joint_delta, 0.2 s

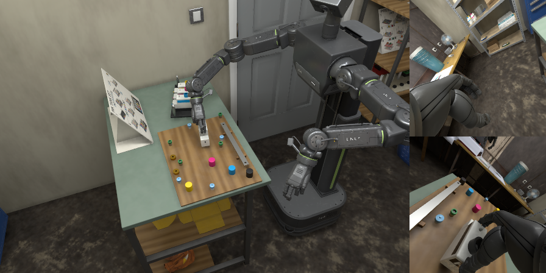R joints 75 27 -88 57 114 -56 -61, 615 -102 103, 0 0 -100, 19 98 0, 78, tips 12 -7 104, 20 84 105, 5 84 105, -8 34 48, -18 34 44. L joints 6 93 -10 112 58 -67 64, 470 485 233, 0 0 -100, -83 -56 0, 39, tips 13 -14 104, 20 -65 105, 5 -65 105, -8 -34 56, -18 -33 50. Torso joints 759. Base. Camera 894 1025 1127, -18 -70 -69, -95 31 -7

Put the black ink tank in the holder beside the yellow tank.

R560577474600496513602485t503542499i499477501m500479499r500500499l500500500 L501503500501502500501501t500499500i500501500m500500500r500500500l500500500 T499 B500500500
